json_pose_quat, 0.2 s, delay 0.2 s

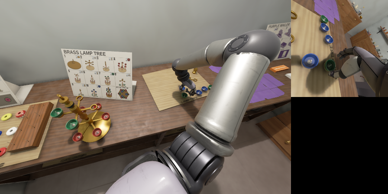R 319 -470 66, 0 1 -100, -86 -52 0, 50, tips 12 8 105, 20 71 106, 5 71 106, -8 34 55. Base. Head -31 54. Camera 114 -40 556, 51 -30 -81, -51 -86 0
{"arm": {"position": [0.319, -0.470, 0.066], "rotation": [0.002, -0.871, 0.491, 0.004], "gripper": 0.050, "thumb": [0.012, 0.008, 0.105], "index": [0.020, 0.071, 0.106], "middle": [0.005, 0.071, 0.106], "ring": [-0.008, 0.034, 0.055]}, "base": [0.000, 0.000, 0.000], "head": [-0.538, 0.941]}

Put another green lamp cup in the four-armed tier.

{"arm": {"position": [0.319, -0.472, 0.065], "rotation": [0.001, -0.870, 0.492, 0.002]}}
